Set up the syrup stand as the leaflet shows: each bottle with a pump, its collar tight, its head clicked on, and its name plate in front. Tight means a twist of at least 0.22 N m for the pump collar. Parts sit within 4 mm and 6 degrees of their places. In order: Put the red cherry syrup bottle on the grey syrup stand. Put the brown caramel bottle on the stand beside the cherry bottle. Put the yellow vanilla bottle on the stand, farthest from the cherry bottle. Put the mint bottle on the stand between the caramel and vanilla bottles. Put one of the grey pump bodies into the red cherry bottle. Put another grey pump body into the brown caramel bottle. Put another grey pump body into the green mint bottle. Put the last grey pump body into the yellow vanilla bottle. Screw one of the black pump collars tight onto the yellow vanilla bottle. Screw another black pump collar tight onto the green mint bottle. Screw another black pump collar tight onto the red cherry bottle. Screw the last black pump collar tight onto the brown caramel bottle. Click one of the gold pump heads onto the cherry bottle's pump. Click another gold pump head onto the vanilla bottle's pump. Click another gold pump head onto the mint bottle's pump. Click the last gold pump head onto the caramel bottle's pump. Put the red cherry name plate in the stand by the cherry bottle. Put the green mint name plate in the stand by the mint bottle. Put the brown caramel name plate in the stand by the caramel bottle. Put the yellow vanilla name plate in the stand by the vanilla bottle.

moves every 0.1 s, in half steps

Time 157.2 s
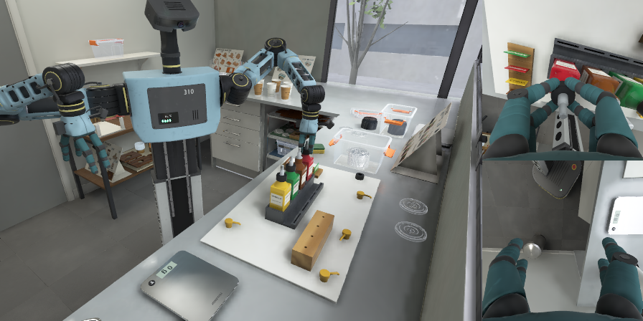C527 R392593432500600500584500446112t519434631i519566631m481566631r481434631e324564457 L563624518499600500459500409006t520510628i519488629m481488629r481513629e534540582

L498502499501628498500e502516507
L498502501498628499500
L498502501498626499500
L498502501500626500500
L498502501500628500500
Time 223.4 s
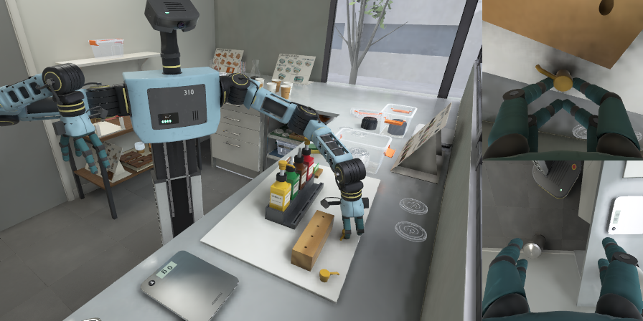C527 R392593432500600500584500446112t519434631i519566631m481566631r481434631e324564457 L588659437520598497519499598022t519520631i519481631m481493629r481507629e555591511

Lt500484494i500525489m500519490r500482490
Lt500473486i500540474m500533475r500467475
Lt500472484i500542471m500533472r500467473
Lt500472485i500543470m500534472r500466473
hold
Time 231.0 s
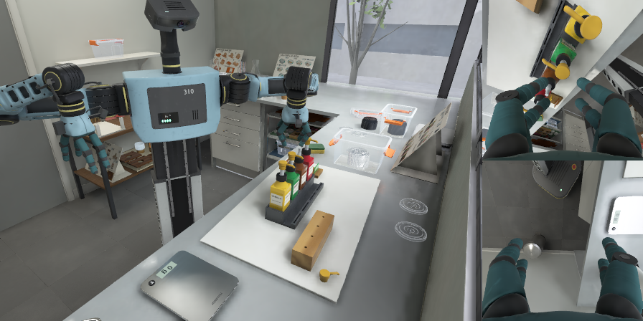C527 R392593432500600500584500446112t519434631i519566631m481566631r481434631e324564457 L543600486502598519400502503040t518528631i519472631m481473631r481528631e562566547

hold
B501497504
B506487514
B512474528
B518462541
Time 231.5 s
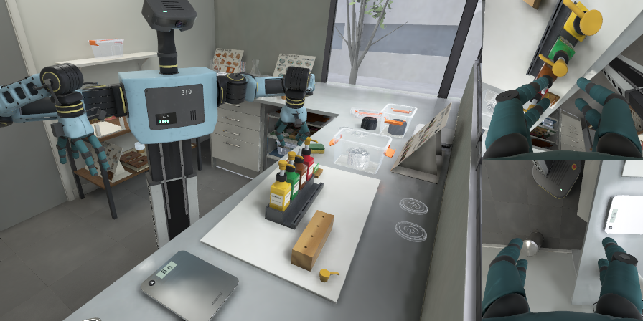C527 R393592425500600500587500451112t519434631i519566631m481566631r481434631e323564447 L540601488501598519400501497040t518528631i519472631m481473631r481528631e557567547

L489496489 B523454551
B526449556
B526448556
B523452553
B520460545
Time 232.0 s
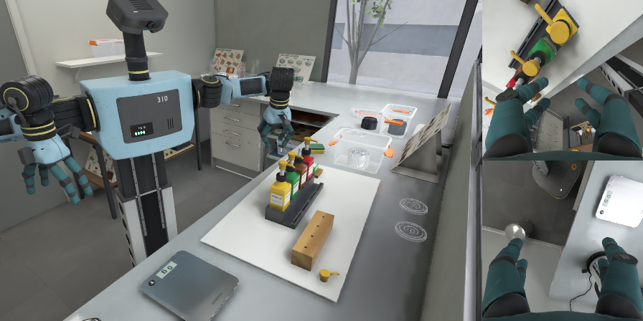C527 R395594392500600501595500470112t519434631i519566631m481566631r481434631e323564403 L526600484497598520403502477040t518528631i519472631m481473631r481528631e532567548

B515470533
B508483519
hold
hold
hold
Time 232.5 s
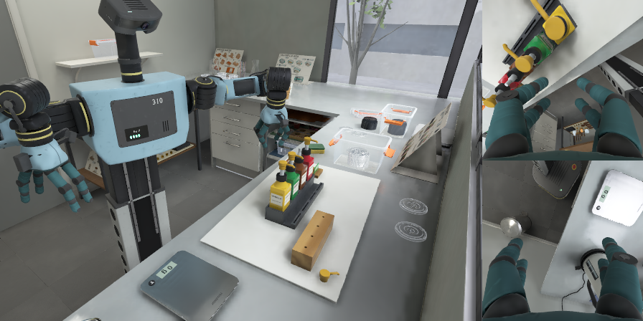C527 R397593387500600500597500475112t519434631i519566631m481566631r481434631e325564389 L524600485496598519404502472040t518528631i519472631m481473631r481528631e523566548

hold
hold
hold
hold
hold
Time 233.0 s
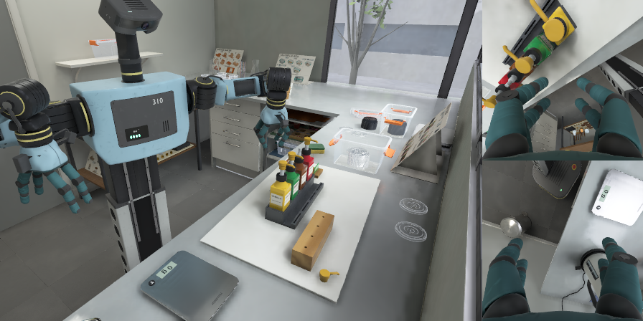C527 R397593386500600501597500475112t519434631i519566631m481566631r481434631e325564389 L524600484496598519404502472040t518528631i519472631m481473631r481528631e524567548

hold
hold
hold
hold
Re500502500 L499488496500486500500e504488495
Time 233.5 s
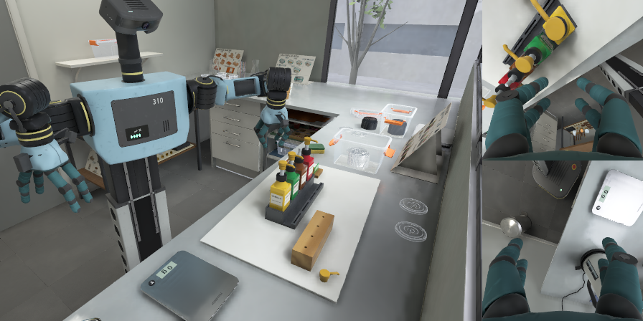C527 R397593386500600500597500475112t519434631i519566631m481566631r481434631e325564389 L524600484496598519404502472040t518528631i519472631m481473631r481528631e524566548

Re502502501 L502476492502472501500t500501500i500499500m500498500r500501500e505478489
L506474477502454501500e511476474
L514482458503436503500e519484462
L521498431503418503500e525488441
L530514409503402503500e528498429
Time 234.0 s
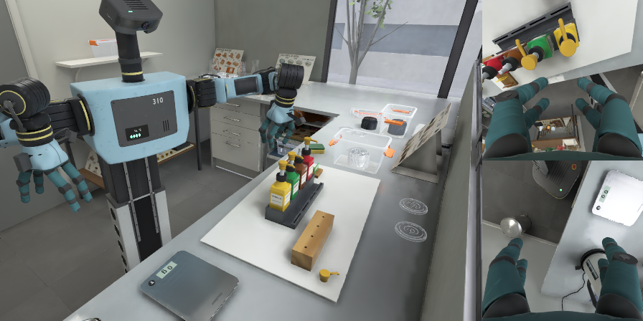C527 R397593387500600500597500475112t519434631i519566631m481566631r481434631e325564389 L527597475486597517426501432042t518529631i519471631m481471631r481529631e527563541

L533526395503390503500e525500424
L535532389501384504500e520502427
L536534387499384504500
L536534387499384504500
L536532385497382503500
